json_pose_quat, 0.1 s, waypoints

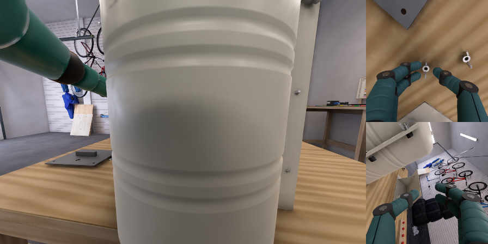R 635 -147 1027, 4 100 0, 36 -1 93, 29, tips 0 -24 145, 12 23 146, -12 23 146. L 534 634 646, 1 0 -100, 39 92 0, 21, tips 0 20 145, 12 -18 146, -12 -19 147. Base. Head 34 7. Camera 160 52 845, 82 56 -13, 56 -83 0
{"right": {"position": [0.635, -0.147, 1.027], "rotation": [0.117, -0.145, -0.694, -0.696], "gripper": 0.029, "thumb": [0.000, -0.024, 0.145], "index": [0.012, 0.023, 0.146], "middle": [-0.012, 0.023, 0.146]}, "left": {"position": [0.534, 0.634, 0.646], "rotation": [0.006, 0.197, 0.980, 0.000], "gripper": 0.021, "thumb": [0.000, 0.020, 0.145], "index": [0.012, -0.018, 0.146], "middle": [-0.012, -0.019, 0.147]}, "base": [0.000, 0.000, 0.000], "head": [0.598, 0.131]}

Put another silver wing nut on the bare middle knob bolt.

{"right": {"position": [0.634, -0.147, 1.027], "thumb": [0.000, -0.023, 0.145]}, "left": {"position": [0.534, 0.634, 0.634], "rotation": [0.007, 0.198, 0.980, 0.003], "gripper": 0.022, "index": [0.012, -0.019, 0.146], "middle": [-0.012, -0.018, 0.146]}, "head": [0.596, 0.130]}
